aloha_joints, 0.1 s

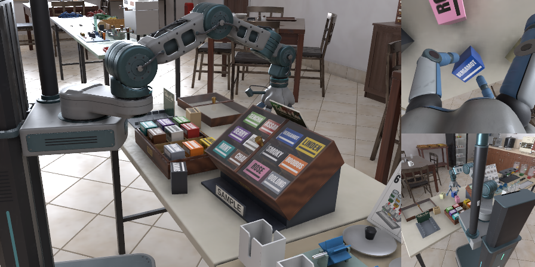R joints 36 -55 61 61 0 58 -13, 677 72 71, 1 0 -100, 85 53 1, 63, tips 0 -39 157, 126 0 136, 0 42 157, -126 0 136. Torso joints 584. Base. Camera 173 -1215 594, 17 91 -37, 98 -18 1
[0.624, -0.963, 1.057, 1.068, 0.005, 1.006, -0.218, 0.39, 0.000, -0.039, 0.157, 0.126, 0.000, 0.136, 0.000, 0.042, 0.157, -0.126, 0.000, 0.136, 0.584, 0.000, 0.000, 0.000]

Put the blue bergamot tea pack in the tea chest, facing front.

[0.624, -0.963, 1.057, 1.068, 0.005, 1.006, -0.219, 0.32, 0.000, -0.030, 0.158, 0.126, 0.000, 0.136, 0.000, 0.037, 0.159, -0.126, 0.000, 0.136, 0.584, 0.000, 0.000, 0.000]
